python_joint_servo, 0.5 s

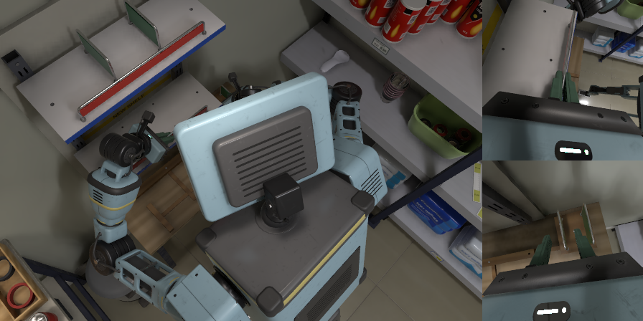R joints 73 56 -64 114 37 -70 58, 555 -289 151, 61 -1 -79, -1 -100 1, 45. L joints 82 18 -35 104 -98 95 -20, 482 10 370, 4 -70 -71, -100 -2 -3, 4. Torso joints 445. Base. Camera 23 249 1417, 23 -30 -92, -70 -72 6
right.servo_j([1.269, 0.980, -1.112, 1.991, 0.638, -1.226, 1.020])
right.gripper.move(0.045)
left.servo_j([1.439, 0.307, -0.606, 1.823, -1.711, 1.653, -0.348])
left.gripper.move(0.004)
torso.move(0.445)
base.move(0.000, 0.000, 0.000)

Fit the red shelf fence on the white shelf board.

left.servo_j([1.441, 0.302, -0.609, 1.813, -1.714, 1.651, -0.350])
left.gripper.move(0.000)
